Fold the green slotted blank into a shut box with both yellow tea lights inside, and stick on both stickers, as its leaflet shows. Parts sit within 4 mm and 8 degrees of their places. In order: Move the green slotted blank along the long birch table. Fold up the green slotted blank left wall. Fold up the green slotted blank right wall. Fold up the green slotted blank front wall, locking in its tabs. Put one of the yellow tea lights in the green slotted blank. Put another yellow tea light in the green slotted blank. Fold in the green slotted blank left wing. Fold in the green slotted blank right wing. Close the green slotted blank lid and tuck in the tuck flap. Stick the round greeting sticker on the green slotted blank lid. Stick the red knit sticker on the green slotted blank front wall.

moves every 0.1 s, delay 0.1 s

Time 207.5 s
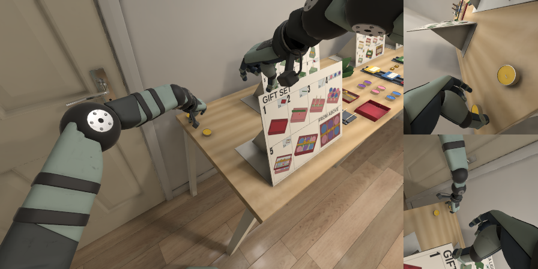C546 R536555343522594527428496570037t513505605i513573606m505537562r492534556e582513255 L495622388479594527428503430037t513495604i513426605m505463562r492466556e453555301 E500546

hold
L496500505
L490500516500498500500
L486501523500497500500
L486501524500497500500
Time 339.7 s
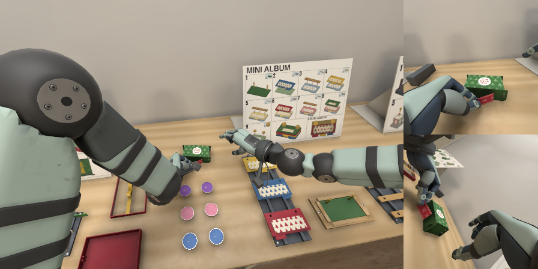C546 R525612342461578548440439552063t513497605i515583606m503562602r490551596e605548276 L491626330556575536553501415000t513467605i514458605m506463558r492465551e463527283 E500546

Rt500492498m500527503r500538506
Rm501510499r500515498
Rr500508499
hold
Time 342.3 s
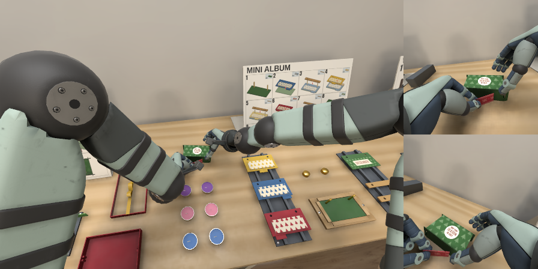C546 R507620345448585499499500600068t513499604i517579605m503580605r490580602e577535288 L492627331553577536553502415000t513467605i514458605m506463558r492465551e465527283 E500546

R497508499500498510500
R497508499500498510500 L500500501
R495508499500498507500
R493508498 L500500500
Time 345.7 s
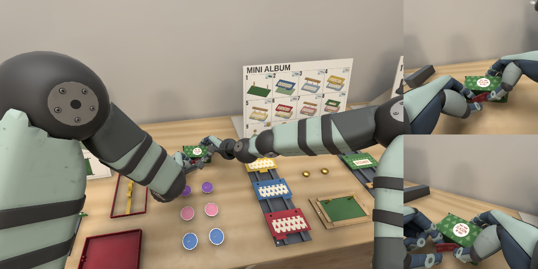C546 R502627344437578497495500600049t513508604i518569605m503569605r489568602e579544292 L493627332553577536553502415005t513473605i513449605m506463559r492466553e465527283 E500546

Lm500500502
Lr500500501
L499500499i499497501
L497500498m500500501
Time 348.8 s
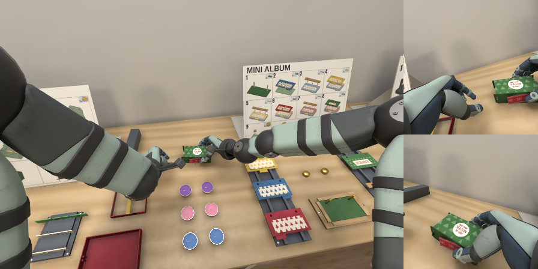C546 R502627344437578497496500600052t512506604i518571605m503570605r489570602e579544293 L474618328536586536551514415006t513474605i513448605m506463562r492466555e456517273 E500546

Rt500496500i500504500m500504500r500504500
hold
Rt500498500m500503500r500504500
hold
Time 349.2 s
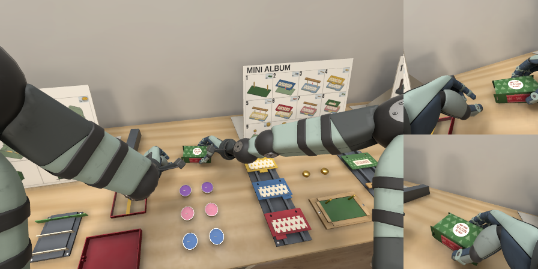C546 R502627344437578497496500600059t512503604i518575605m503574605r489574602e579544293 L474618328536586536551514415006t513474605i513448605m506463562r492466555e456517273 E500546

hold
R493499498500501491500
R487500497501501484500
R488499498501501487500
hold
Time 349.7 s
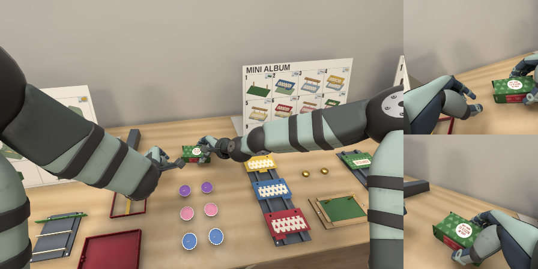C546 R499627344448586498496500600059t512503604i518575605m503575605r489575602e569539293 L474618328536586536551514415006t513474605i513448605m506463562r492466555e456517273 E500546

R500499499
R501499499
Rt500502500i500499500m500498500r500497500
Rt500506500i500495500m500495500r500494500
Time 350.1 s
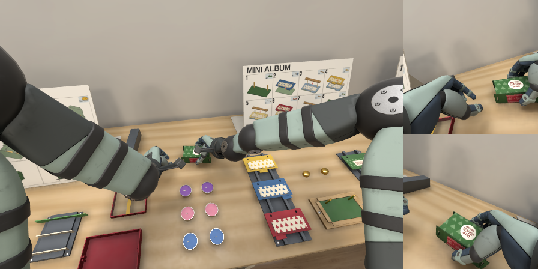C546 R499627344450587498497500600059t512503604i518575605m503575605r489575602e568539293 L474618328536586536551514415006t513474605i513448605m506463562r492466555e456517273 E500546

Rt500509500i500492500m500491500r500491500
Rt500511500i500490500m500489500r500489500
Rt500501500i500496500m500496500r500495500
Rt500506500i499500500m500501500r500500501
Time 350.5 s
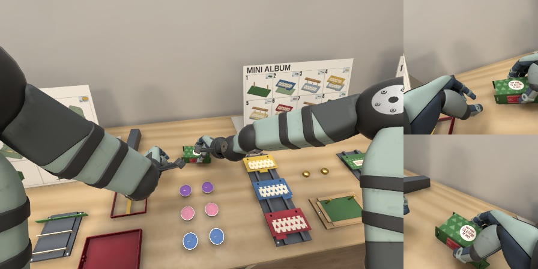C546 R499627344450587498497500600049t513507605i518568606m503568606r489567602e568539293 L474618328536586536551514415006t513474605i513448605m506463562r492466555e456517273 E500546

Rt500512499i500499499m500501499r501500500
Rt500513499
Rt500512499i500495500m500497499r500499500
Ri500493500m500496499
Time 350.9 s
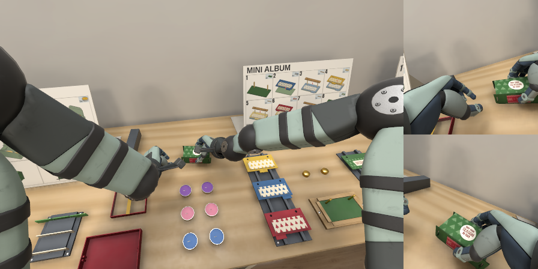C546 R499627344450587498497500600049t513509604i518570605m503570605r490569602e568539293 L474618328536586536551514415006t513474605i513448605m506463562r492466555e456517273 E500546

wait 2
Rt500505500i500497500m500498500r500499500
Rt500501500i500501500m500501500r501500500
Rt500499500r500501500
Ri500501500m500501500
Rt500499500i500501500m500501500r500502500
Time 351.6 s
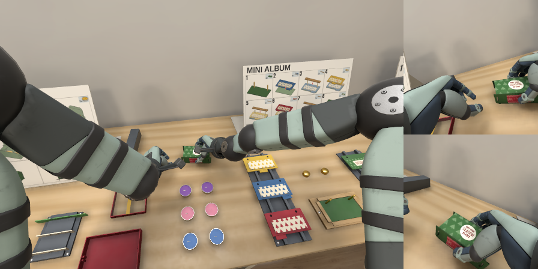C546 R499627344450587498497500600052t513507604i518571605m503571605r489570602e568539293 L474618328536586536551514415006t513474605i513448605m506463562r492466555e456517273 E500546

Rt500499500i500502500m500502500r500502500
Rt500496500i500504500m500504500r500505500
Rr500504500
Ri500502500r500504500
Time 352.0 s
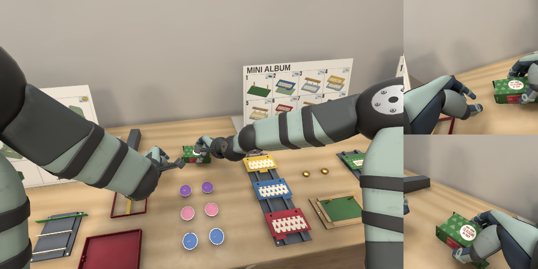C546 R499627344450587498497500600058t513504605i518575605m503574605r489574603e568539293 L474618328536586536551514415006t513474605i513448605m506463562r492466555e456517273 E500546

Rt500499500
R496499499500501497500
R488500499501501491500
R486499498501501490500
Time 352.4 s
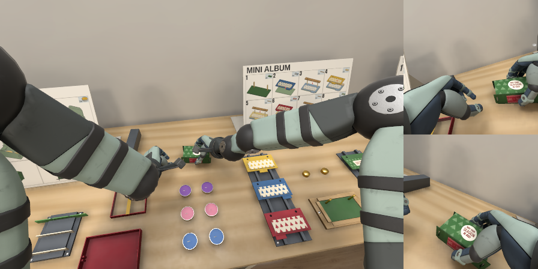C546 R497628344455589499498500600059t513503604i518575605m503575605r489576602e563537293 L474618328536586536551514415006t513474605i513448605m506463562r492466555e455517273 E500546

R491499498501501494500
hold
hold
R501499500
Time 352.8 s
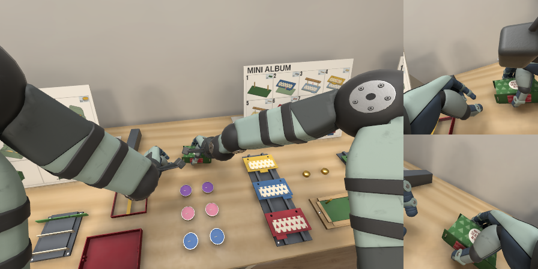C546 R495628344459591500499499600059t513503604i518575605m503575605r489576602e559536292 L474618328536586536551514415006t513474605i513448605m506463562r492466555e456517273 E500546

Rt500504500i500497500m500496500r500497500
Rt500507500i500493500m500493500r500494500
Rt500510500i500490500m500490500r500491500
Rt500512500i500489500m500489500r500489500
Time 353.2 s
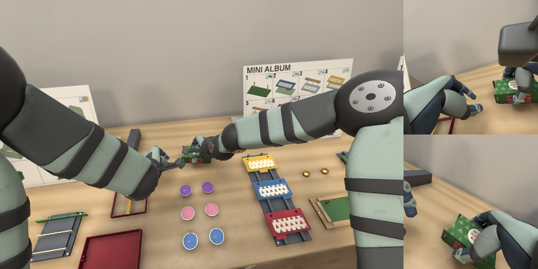C546 R495627344459591500499499600050t513507605i518570605m503570605r489570602e559536292 L474618328536586536551514415006t513474605i513448605m506463562r492466555e456517273 E500546

Rt500503500i499500500m500501500r500495500
Rt500508500i500499500m500501500r500499500
Rt500513499i500499499r500499499
Ri500497499m500499499r500499499
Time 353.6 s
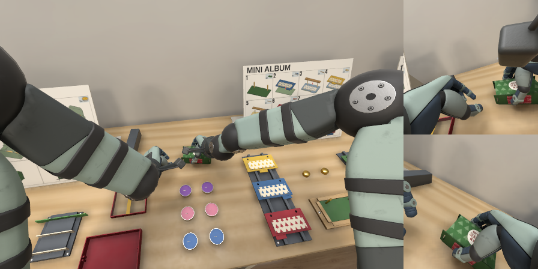C546 R495627344459591500499499600049t514508605i518570605m503570606r489568603e559536292 L474618328536586536551514415006t513474605i513448605m506463562r492466555e456517273 E500546

Ri500495500m501496499
Rt499510499i500493500r500499500
hold
hold
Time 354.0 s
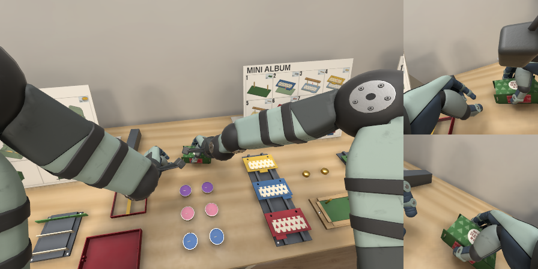C546 R495628344459591500499499600049t513508605i518570605m504569605r489569602e559536292 L474618328536586536551514415006t513474605i513448605m506463562r492466555e456517273 E500546

Rt500505500i500497500m500498500r500499500
Rt501500500i500501500m499500500
Rm500501500r500501500
Rt501500500i500501500m500501500
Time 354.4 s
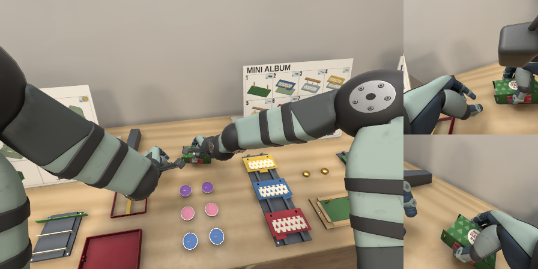C546 R495628344459591500499499600051t514507605i518571605m503570605r489569602e559536292 L474618328536586536551514415006t513474605i513448605m506463562r492466555e456517273 E500546

Rt500499500i500501500m500502500r500502500
Ri500502500m500502500r500502500
Rt500495500i500505500m500505500r500505500
Rt499494500i500506500m500506500r500507500
Rt499495500
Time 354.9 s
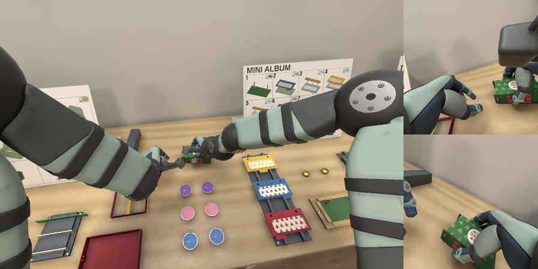C546 R495627344459591500499499600059t514503605i518575605m503575605r489574602e559536292 L474618328536586536551514415006t513474605i513448605m506463562r492466555e456517273 E500546

hold
hold
hold
R502494499 L497494503500504502500t500503499i500496500e478499501
R505489499 L495488507499508503500t500507499i500493500
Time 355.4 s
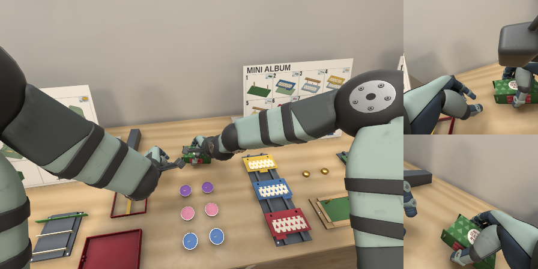C546 R495627344459591500499500600064t513501605i518577605m503577605r489577602e559535292 L474618328536586535551514415006t513474605i513448605m506463562r492466555e453517273 E500546

R506485498500501500500 L493485508499510504500t500510500i500490501
R507484498 L493486508499510504500t500512500i500489500
R515481498500501501500 L493486508499510505500t500512500i500488500
R522479499500501502500 L494486508499510505500t500512500i500488500
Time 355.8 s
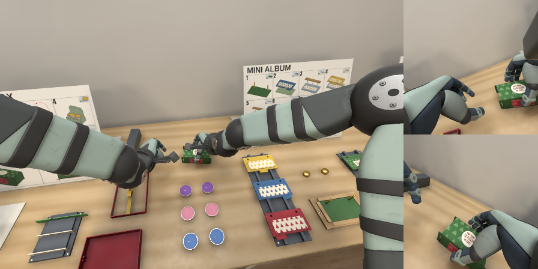C546 R499621344459591500500500600064t513501605i518577605m503577605r489577602e564531288 L471613332536589529538515409022t513484604i513437605m506463562r492466555e436516270 E500546

R527477499500500503500 L495486508498510505500t500511500i500489500
R529476498500499503500 L495486508498510504500
R530474496504495502500e541496481 L494486508499510504500i500497500
R530472493508490500500 L493487507499510504500
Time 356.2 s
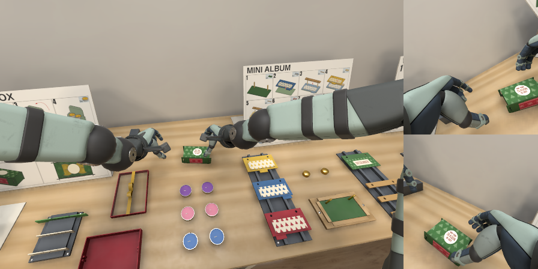C546 R509612343456590500499499600064t513501605i518577605m503577605r489577602e578528281 L469607336533592522523514404039t512496604i513425605m506463562r492466555e425516265 E500546

R530472492511486499500 L494487507499509504500
R526474491512485499500 L496489506499508504500
R518481493509489499500 L497492504499506503500
R510489496505493499500 L498495502
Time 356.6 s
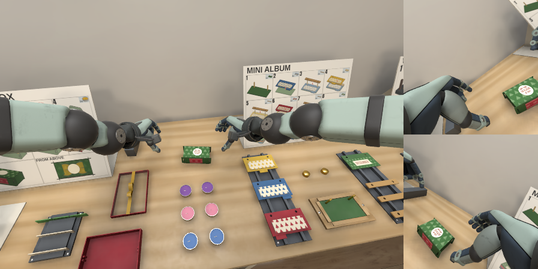C546 R521601340455589506480484597064t513501605i518577605m503577605r489577602e594528271 L466603339531594516510514401040t512497604i513424606m506463562r492466555e420517263 E500546

R503495498 L498498501500501501500
R501498499501499500500
R500500499
hold
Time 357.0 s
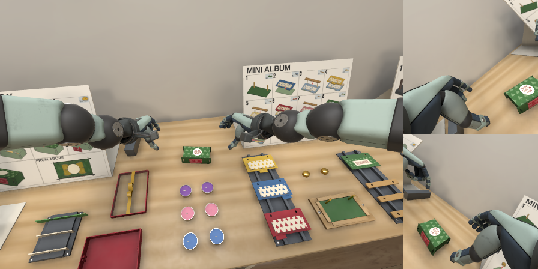C546 R522599340456589507476481595064t513501605i518577605m503577605r489577602e596529269 L466602339530594515508513401041t512497604i513424606m506463562r492466555e420517263 E500546

hold
hold
hold
hold
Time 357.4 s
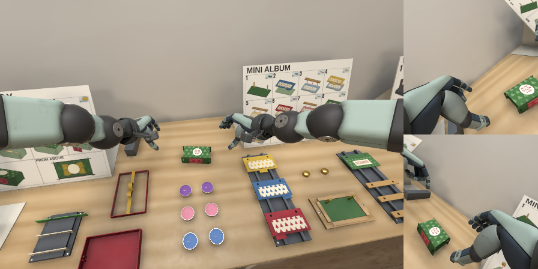C546 R522599340456589507476481595064t513501605i518577605m503577605r489577602e596529270 L466602339530594515508513401041t512497604i513424606m506463562r492466555e420517263 E500546

hold
hold
hold
hold
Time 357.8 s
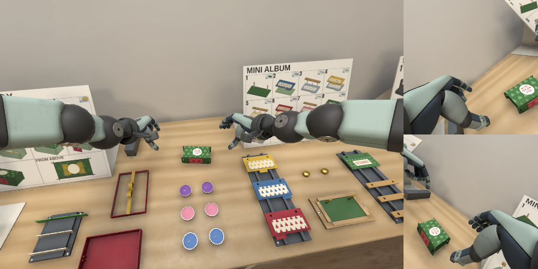C546 R522599340456589507476481595064t513501605i518577605m503577605r489577602e596529270 L466602339530594515508513401041t512497604i513424606m506463562r492466555e420517263 E500546

done
